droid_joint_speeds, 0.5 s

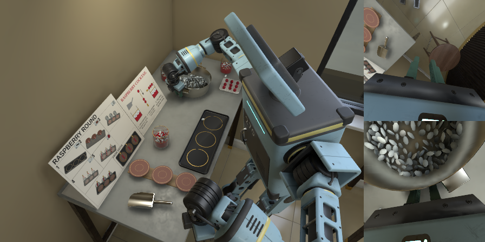R joints 66 87 -80 98 -101 82 161, 284 -586 885, -27 -15 -95, -54 84 2, 21. L joints 123 62 -89 107 105 -105 48, 415 332 1183, 0 0 -100, -1 100 0, 27. Torso joints 498. Base. Camera 529 609 1970, -15 -66 -74, -98 20 1

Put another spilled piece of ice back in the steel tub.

[-0.03, -0.01, -0.02, -0.03, -0.01, -0.04, -0.01, 0.81, 0.00, 0.00, 0.00, 0.00, 0.00, 0.00, 0.00, 0.75, 0.000, 0.000, 0.000, 0.000]
